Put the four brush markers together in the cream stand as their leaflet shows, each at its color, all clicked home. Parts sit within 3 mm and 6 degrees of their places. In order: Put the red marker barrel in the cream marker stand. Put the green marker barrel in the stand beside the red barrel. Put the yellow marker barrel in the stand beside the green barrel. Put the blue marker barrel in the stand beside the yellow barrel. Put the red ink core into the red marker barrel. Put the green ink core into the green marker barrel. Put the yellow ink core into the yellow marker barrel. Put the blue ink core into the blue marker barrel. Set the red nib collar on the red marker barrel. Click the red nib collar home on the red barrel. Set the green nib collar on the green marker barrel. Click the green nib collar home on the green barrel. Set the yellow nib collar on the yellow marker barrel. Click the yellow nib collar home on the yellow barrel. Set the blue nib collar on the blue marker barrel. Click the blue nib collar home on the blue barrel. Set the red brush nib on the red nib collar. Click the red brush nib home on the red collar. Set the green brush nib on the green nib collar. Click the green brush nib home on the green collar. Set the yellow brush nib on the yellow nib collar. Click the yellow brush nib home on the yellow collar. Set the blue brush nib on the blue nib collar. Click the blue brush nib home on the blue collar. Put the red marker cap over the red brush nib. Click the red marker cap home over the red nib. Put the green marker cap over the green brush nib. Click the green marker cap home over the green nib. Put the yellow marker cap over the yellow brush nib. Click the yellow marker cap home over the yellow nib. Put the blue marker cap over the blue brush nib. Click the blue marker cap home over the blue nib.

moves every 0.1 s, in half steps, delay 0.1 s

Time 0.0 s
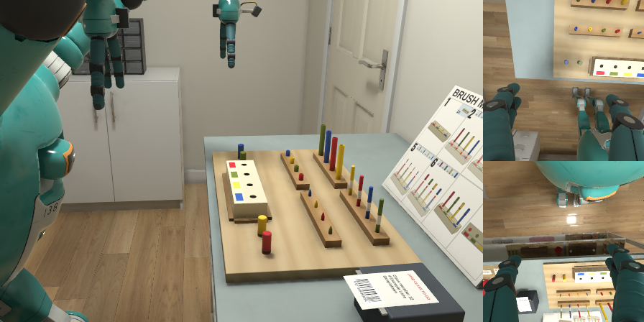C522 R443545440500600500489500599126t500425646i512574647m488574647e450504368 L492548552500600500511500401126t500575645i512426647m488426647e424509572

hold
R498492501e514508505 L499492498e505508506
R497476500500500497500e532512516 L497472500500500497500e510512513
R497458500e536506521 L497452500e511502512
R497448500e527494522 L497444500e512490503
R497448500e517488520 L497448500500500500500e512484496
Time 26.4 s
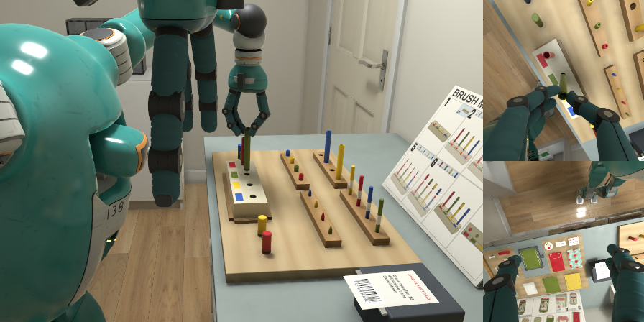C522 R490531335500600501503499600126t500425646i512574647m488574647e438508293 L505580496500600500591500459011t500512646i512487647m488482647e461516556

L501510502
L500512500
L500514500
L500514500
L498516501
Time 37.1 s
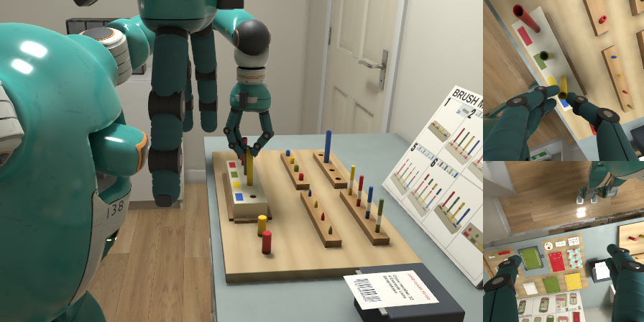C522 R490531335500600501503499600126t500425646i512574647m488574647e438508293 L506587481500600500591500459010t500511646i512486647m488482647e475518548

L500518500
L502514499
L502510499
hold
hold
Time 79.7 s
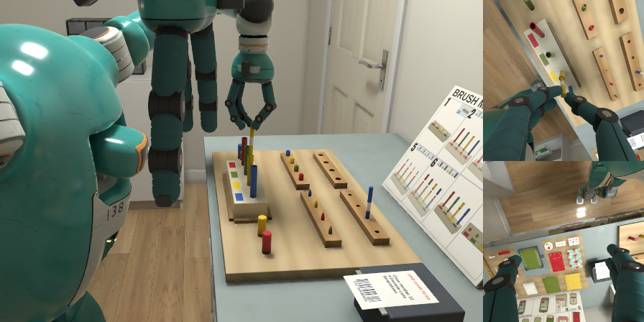C522 R490531335500600501503499600126t500425646i512574647m488574647e438508293 L507572480500600500591500459006t500510645i512491645m488482646e473512547

L495534506
L497536502
L500536500
L500536500
L500536500
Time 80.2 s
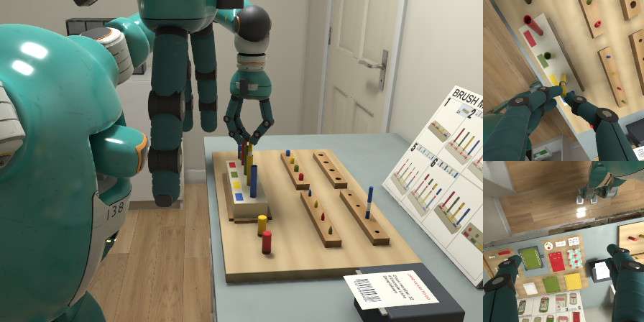C522 R490531335500600501503499600126t500425646i512574647m488574647e438508293 L506581481500600500591500459006t500510645i512491645m488482646e474515548

L500532500
L500524500
L500516500
L500508500
L500504500
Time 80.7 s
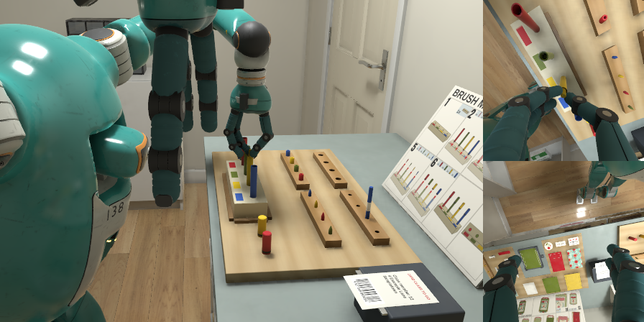C522 R490531335500600501503499600126t500425646i512574647m488574647e438508293 L506587481500600500591500459006t500510645i512491645m488482646e475517548

Li500502499
hold
Li500501500
hold
L500500500t500499500
Lt500501500i500499500m500499500
L500500500t500502500i500498500m500497500
Lt500504500i500496500m500496500
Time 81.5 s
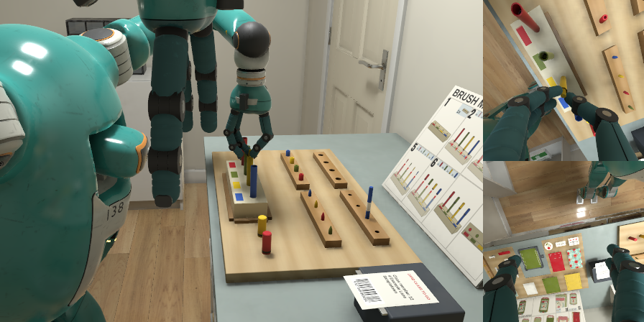C522 R490531335500600501503499600126t500425646i512574647m488574647e438508293 L506587481500600500591500459007t500510646i512490645m488482647e475517548

L500498500t500504500i500496500m500496500
L500494500t500507500m500499500
L500488500i500497501m500503500
L500480500i500497502m500504500
L508470497e500484497
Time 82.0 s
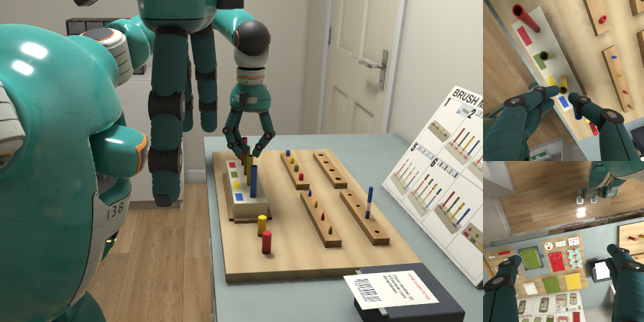C522 R490531335500600501503499600126t500425646i512574647m488574647e438508293 L506585481500600500591500459018t500518646i512486645m488480647e475517548

L520464493i500498501e507484490
L542470483e526488475
L565480474i500499500
L580488467
L586492465
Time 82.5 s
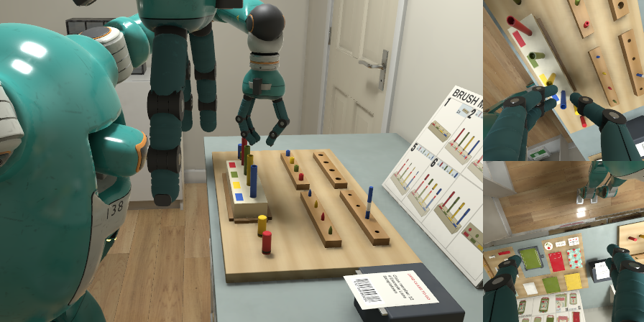C522 R490531335500600500503500600126t500425646i512574647m488574647e438508293 L517578477500600500591500459019t500518646i512483647m488482647e483515540

L588496464
L588500464
L588504464e549506438
L589506466
L591508464
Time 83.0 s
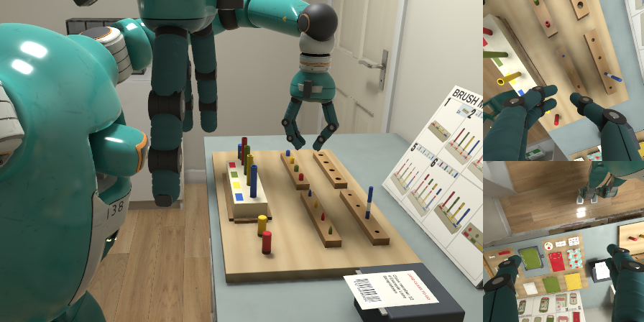C522 R490531335500600500503500600126t500425646i512574647m488574647e438508293 L541578467499600500591501459019t500518646i512483647m488482647e497517524

L588514464
L585518466
L577520470
L560526477
L544532485
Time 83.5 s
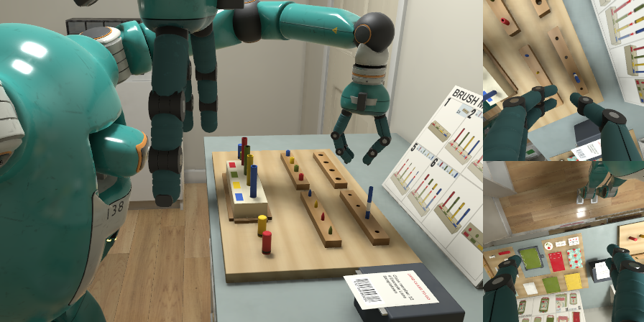C522 R490531335500600500503500600126t500425646i512574647m488574647e438508293 L563582458499600500591501459019t500518646i512483647m488482647e507523504

L522532493
L506528498
L500520500
L500512500
L500506500
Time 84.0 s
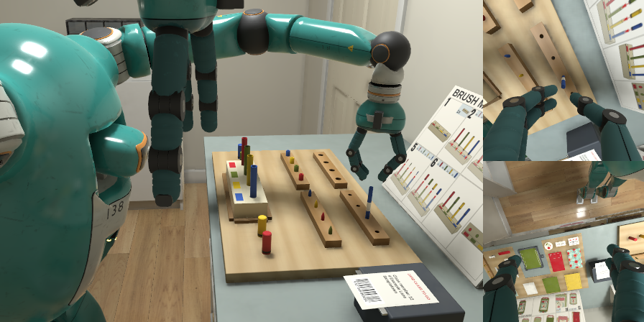C522 R490531335500600500503500600126t500425646i512574647m488574647e438508293 L567589457500600500591500459019t500518646i512483647m488482647e508527501

hold
hold
L500500500
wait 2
L502514499t500498500i500501500m500501500
L502528499t500496498i500503499m500502499
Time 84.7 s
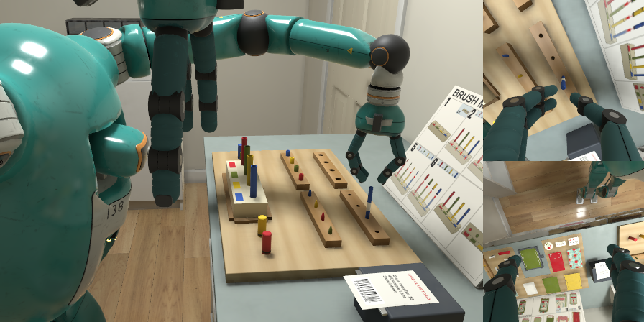C522 R490531335500600501503499600126t500425646i512574647m488574647e438508293 L567590457500600500591500459019t500518646i512483647m488482647e508528502

L502532499t500498500i500501500m500501500
L500526500t500497499i500503499m500502499
L500518500t500501500i500500501m500500501
L500510500t500498500i500502500m500502500
L500504500t500498500
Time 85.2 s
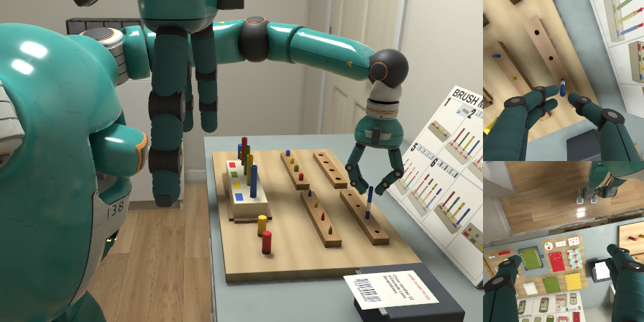C522 R490531335500600501503499600126t500425646i512574647m488574647e438508293 L567596456500600500591500459014t500516645i512485646m488484646e508531501

Lt500500501i500501500m500502500
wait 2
Lt500498500i500502500m500498500
Lt500497499i500503499m500498500
Li500503499
Lt500497499i500503499m500498500
Lt500497500i500503499m500498500
Li500503499
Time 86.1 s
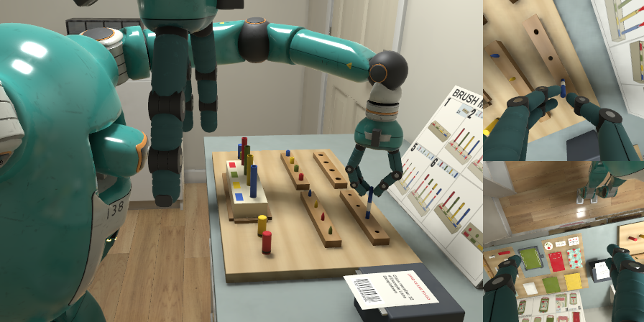C522 R490531335500600501503499600126t500425646i512574647m488574647e438508293 L567597456500600500591500459009t500512645i512489646m488483646e508531501

Lt500497500i500503499
Lt500497499i500503499
Lt500496499
Li500503499
hold
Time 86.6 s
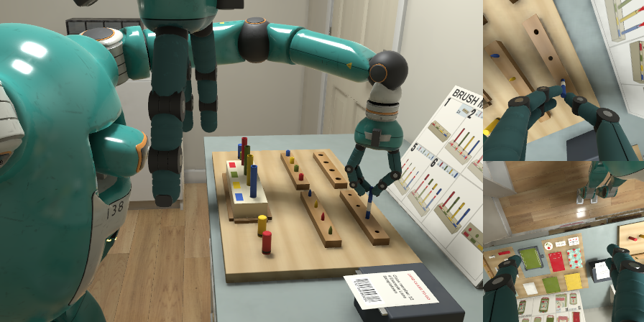C522 R490531335500600501503499600126t500425646i512574647m488574647e438508293 L567597456500600500591500459006t500509645i512490645m488482647e508531501

Lt500498499
hold
L500492500
L500482500
L500470500
L496460501
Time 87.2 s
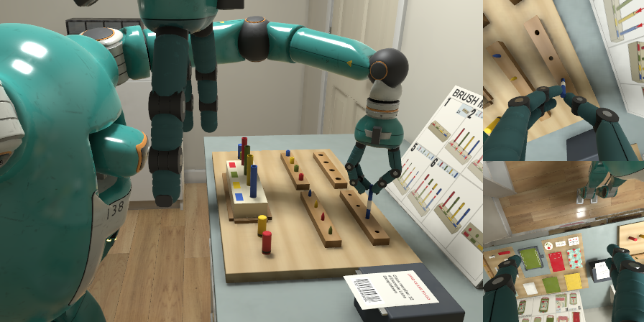C522 R490531335500600501503499600126t500425646i512574647m488574647e438508293 L567594456500600500591500459006t500509645i512490645m488482647e508529501

L477450502
L455444506
L434442512
L420442513e467452560
L412444513
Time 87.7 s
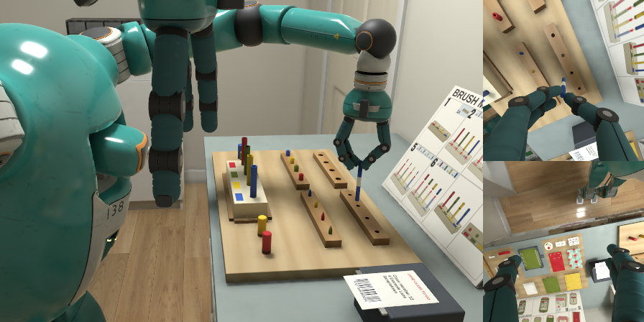C522 R490531335500600501503499600126t500425646i512574647m488574647e438508293 L556580458500600500591500459006t500509645i512490645m488482647e503519513

L410448513
L408452514
L405452514
L404456515
L405458514
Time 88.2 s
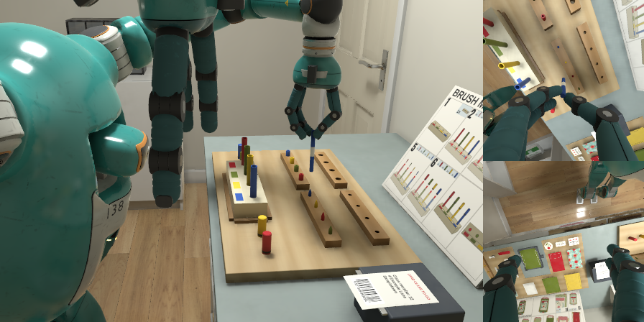C522 R490531335500600501503499600126t500425646i512574647m488574647e438508293 L531566462501600500591499459006t500509645i512490645m488482647e492510527

L410466513
L417476512e466478531
L433492510e469486526
L450506507e480494517
L472518503
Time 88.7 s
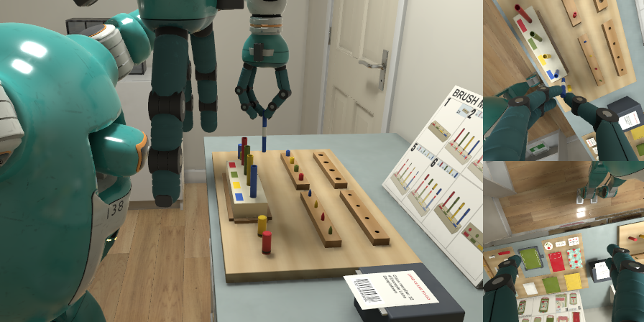C522 R489531335500600501503499600126t500425646i512574647m488574647e438508293 L510560465501600500591499459006t500509645i512490645m488482647e484506535

L491522502
L500520500
L502512499
L502508499
L500504500
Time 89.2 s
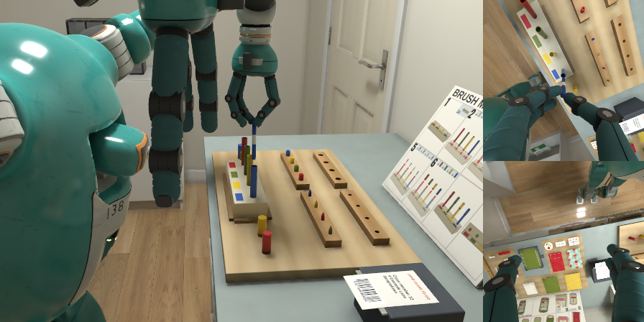C522 R490531335500600501503499600126t500425646i512574647m488574647e438508293 L508565465500600500591500459006t500509645i512490645m488482647e484508536

hold
hold
L500504503
L502508506
L502510506
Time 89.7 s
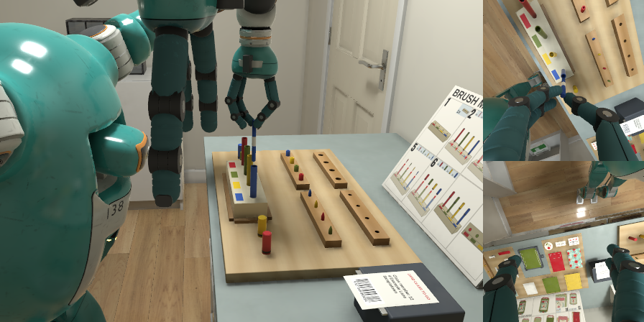C522 R490531335500600501503499600126t500425646i512574647m488574647e438508293 L508566466500600500591500459006t500509645i512490645m488482647e484508536

L500510503
L498510501
L500512500
L500512500
L500512500
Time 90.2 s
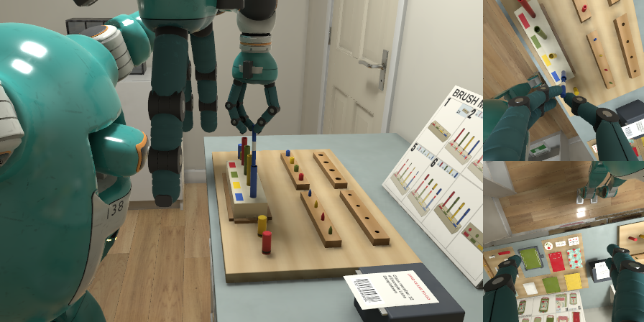C522 R490531335500600501503499600126t500425646i512574647m488574647e438508293 L508569466500600500591500459006t500509645i512490645m488482647e484509537

L500516500
L499520498
L500528497
L500534497
L499536498
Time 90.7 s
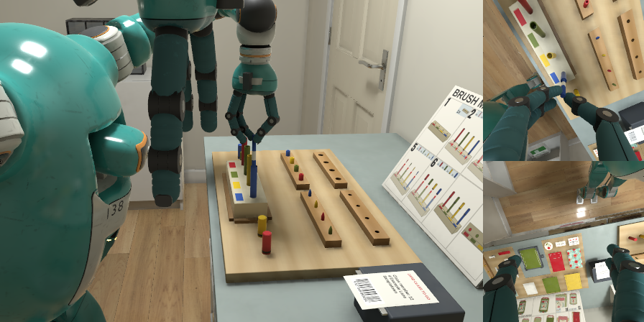C522 R490531335500600501503499600126t500425646i512574647m488574647e438508293 L508575466500600500591500459006t500509645i512490645m488482647e485512537

L500536500
L500536500
L500536500
L500532500e504508499
L498526501e503504498
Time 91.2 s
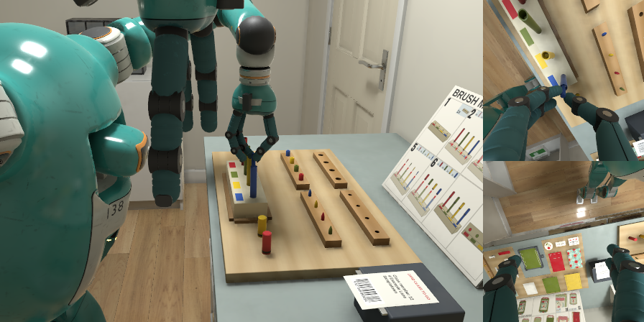C522 R490531335500600500503499600126t500425646i512574647m488574647e438508293 L508585466500600500591500459006t500509645i512490645m488482647e487516537

L500516500
L500508500
hold
hold
hold
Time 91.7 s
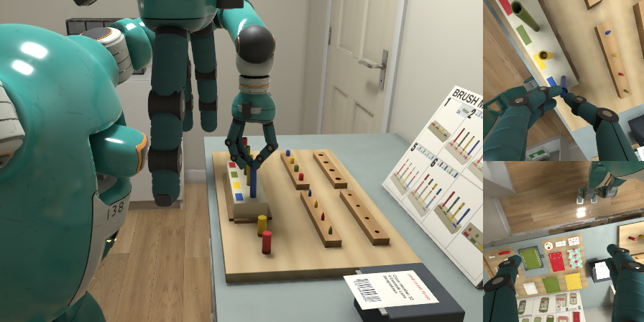C522 R490531335500600501503499600126t500425646i512574647m488574647e438508293 L508587466500600500591500459006t500509645i512490645m488482647e487516537

Lt500499499i500502499
L500498500t500499500i500501500
Lt500502500i500498500m500498500
Lt500503500i500497500m500497500
L500498500t500504500i500496500m500495500
L500494500t500510500i500492500m500493500
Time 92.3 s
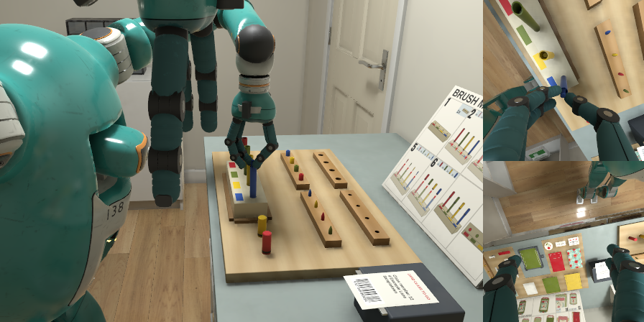C522 R490531335500600501503499600126t500425646i512574647m488574647e438508293 L508587466500600500591500459010t500511645i512488646m488480647e487516537

L500488500t500510501i500493501m500496500
L501482502i500494501m500501500
L506472508
L515468516t500502500i500498500
L529480536
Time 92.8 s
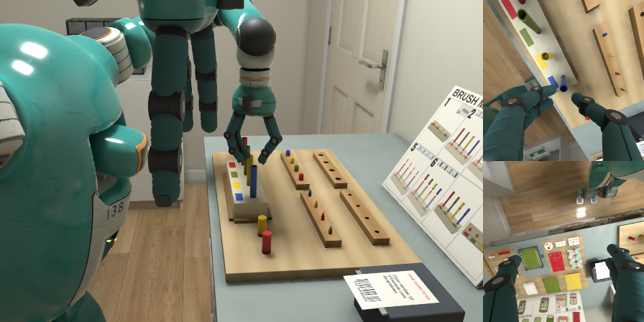C522 R490531335500600501503499600126t500425646i512574647m488574647e438508293 L509582467500600500591500459025t500521646i512480646m488478647e485514538

L545498554i500499500
L551512564
L552518566
L551524564
L551528562
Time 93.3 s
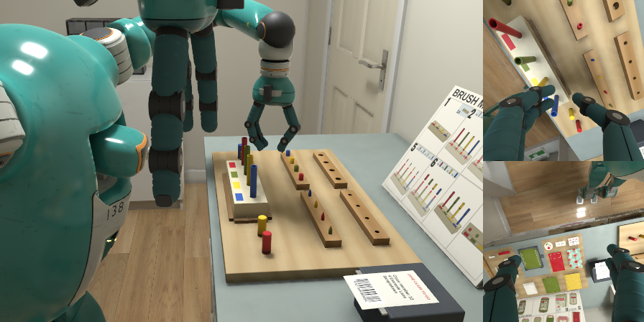C522 R490531335500600501503499600126t500425646i512574647m488574647e438508293 L521583482500600500591500459026t500522645i512480646m488479646e480518545

L550530560e492508509
L550534560
L548538557
L544546555
L534544542
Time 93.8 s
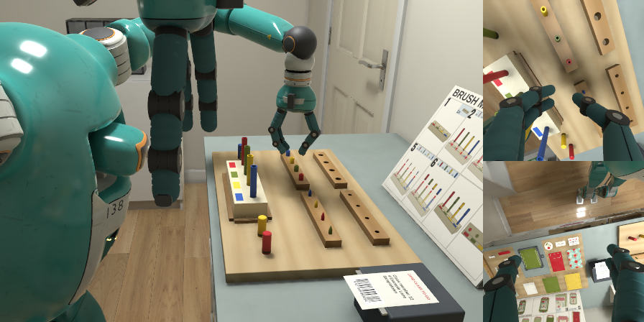C522 R490531335500600501503499600126t500425646i512574647m488574647e438508293 L534592498499600500591500459026t500522645i512480646m488479646e479522546

L522542529
L512536513
L505528504
L499520498
L499512498
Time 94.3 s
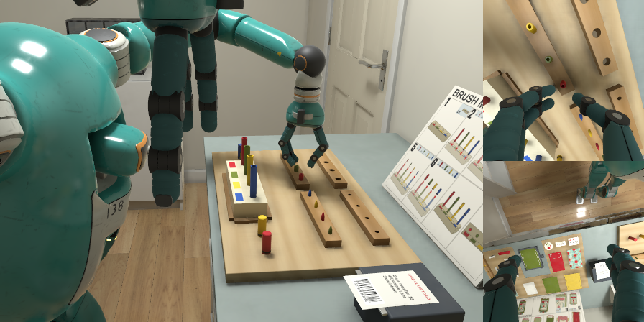C522 R490531335500600501503499600126t500425646i512574647m488574647e438508293 L538602504500600500591500459026t500522645i512480646m488479646e480526546

L500506500
hold
L500502500
hold
L500500500
hold
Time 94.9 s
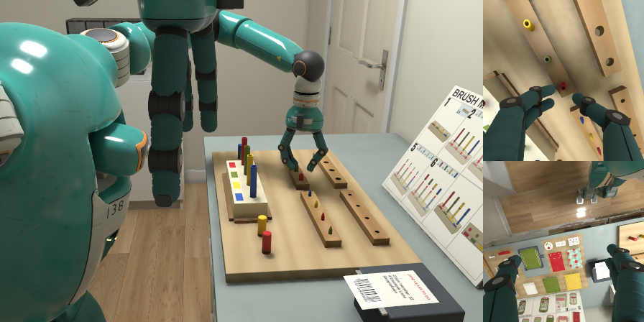C522 R490531335500600501503499600126t500425646i512574647m488574647e438508293 L538603504500600500591500459026t500522645i512480646m488479646e480526546

L500502500t500496500i500504500m500504500
L500514500t500495500m500505500
L500526500i500504500
L498528501i500501500m500502500
L500524500t500496499i500503499m500503499
L499518498t500499500i500501500m500501500
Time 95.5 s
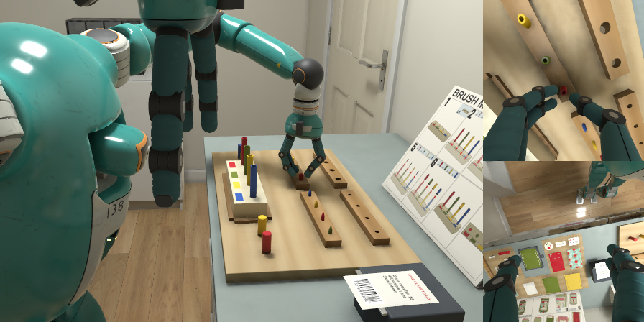C522 R490531335500600501503499600126t500425646i512574647m488574647e438508293 L538609504500600500591500459016t500517645i512483646m488483646e481529546

L500512500t500496499i500503499m500503499
Lt500499500i500500501m500500501
Lt500501501
Lt500502501
hold
Lt500497500i500502501m500498500
Li500504499
Lt500496499
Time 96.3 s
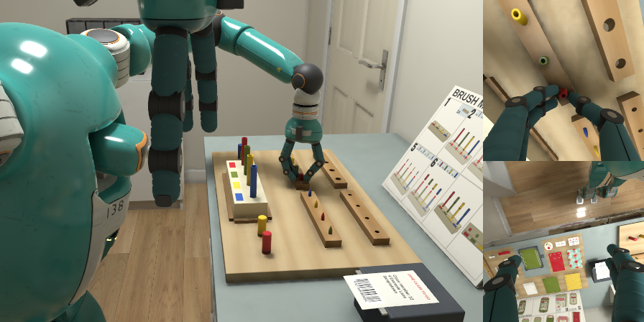C522 R490531335500600501503499600126t500425646i512574647m488574647e438508293 L538610504500600500591500459013t500514646i512485647m488483647e481529546

Lt500496499i500504499
Lt500496499i500504499
Lt500496499
hold
Lt500496499
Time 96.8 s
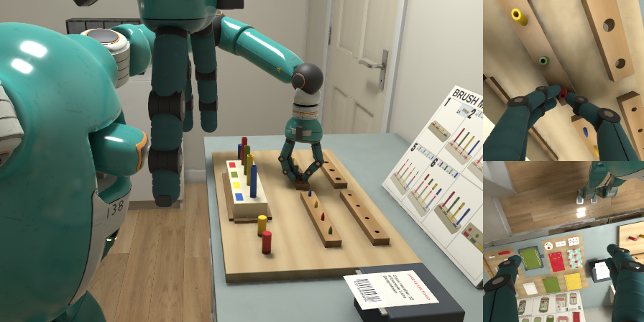C522 R490531335500600501503499600126t500425646i512574647m488574647e438508293 L538610504500600500591500459009t500511645i512488647m488482647e481529546

Li500504498
hold
Lt500498499
hold
hold
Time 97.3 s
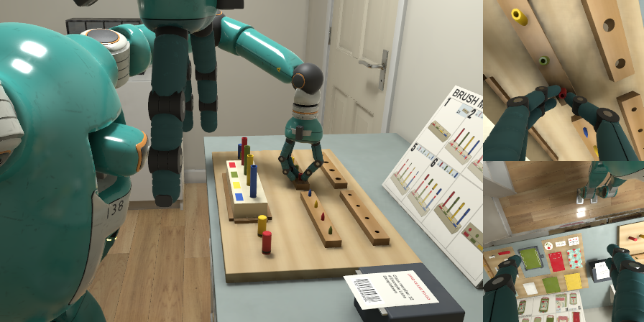C522 R490531335500600501503499600126t500425646i512574647m488574647e438508293 L538610504500600500591500459008t500510645i512488646m488482647e481529546

L500492500
L499482498
L497470500
L491460502
L476450505
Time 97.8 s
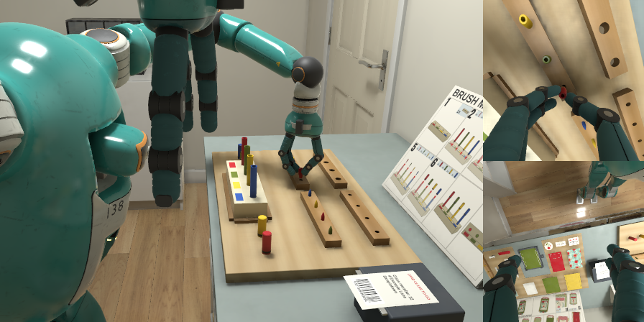C522 R490531335500600501503499600126t500425646i512574647m488574647e438508293 L537604504500600500591500459008t500510645i512488646m488482647e480527547

L459440508
L441434512
L430430513
L422430513
L421434514
